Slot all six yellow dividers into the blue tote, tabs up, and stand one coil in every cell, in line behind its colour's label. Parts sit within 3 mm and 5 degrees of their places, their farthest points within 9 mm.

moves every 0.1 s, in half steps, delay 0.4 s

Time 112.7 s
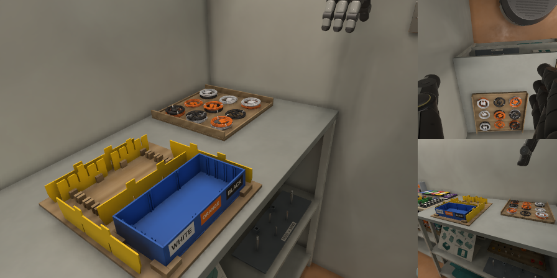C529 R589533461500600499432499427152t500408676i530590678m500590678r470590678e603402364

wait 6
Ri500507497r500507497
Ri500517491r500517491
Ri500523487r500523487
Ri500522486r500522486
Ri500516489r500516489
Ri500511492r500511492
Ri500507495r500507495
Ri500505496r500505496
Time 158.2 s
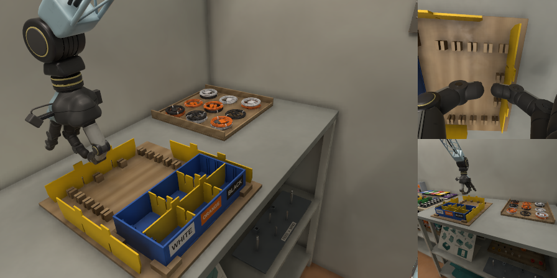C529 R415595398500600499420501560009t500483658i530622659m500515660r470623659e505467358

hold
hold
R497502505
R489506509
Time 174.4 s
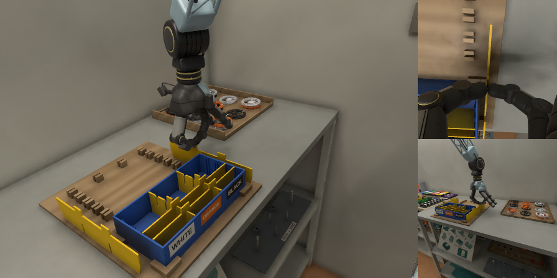C529 R479601419499600499559501581000t500488658i530622659m500509660r470625656e523446354

Ri500502499m500494497r500495504
Rt500504498i500503498r500497502
R502496501i500502498m500493496
R502488501501500498500
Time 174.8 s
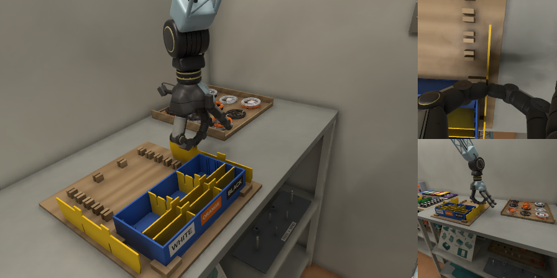C529 R479601419499600499559501581000t500489658i530617664m500508660r470622660e523446354

R502472501t500506497m500491495r500504497
R500452500
R500430500t500506496i500503498m500490494r500504497
R501412498t500507495i500503498m500489493r500502498
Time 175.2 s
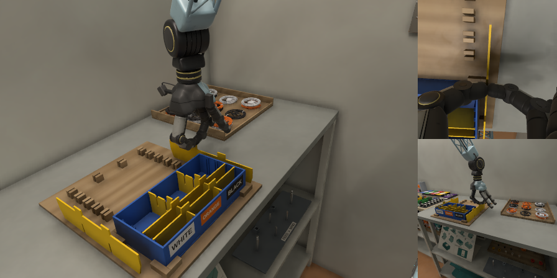C529 R480600420500600500559500581000t500489658i530616664m500508660r470614666e523446354

R498414489500492500500
R496432481500484500500t500508495m500487492r500499500
R493460471500474500500i500499500m500486492r500496503
R490482462500466500500t500509494m500486491r500494504
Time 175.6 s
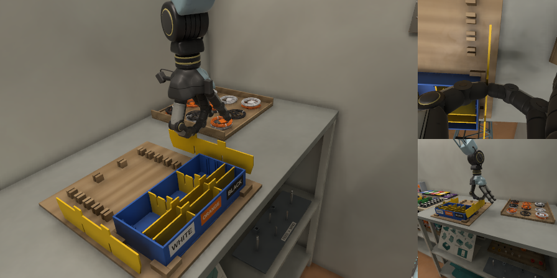C529 R480588419500600500559500581000t500489658i530616664m500508660r470617664e528440349

R489496453500462500500m500485491r500493505
R490500452500460500500
R489500453499460502500t500510493i500504497m500483489r500496503
R489500453497460501500
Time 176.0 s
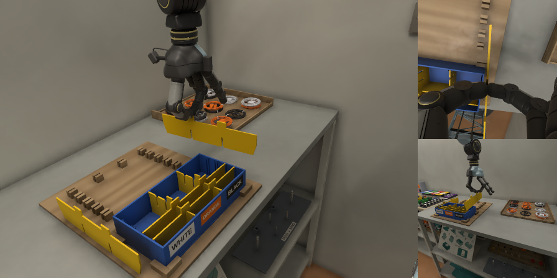C529 R478578414499600501545500589000t500489658i530613667m500508660r470614666e535434344

R490500454497460501500
R488500455499460502500t500512492i500503498m500481488
R489498453499460502500
R489500453499460502500i500502499m500480487
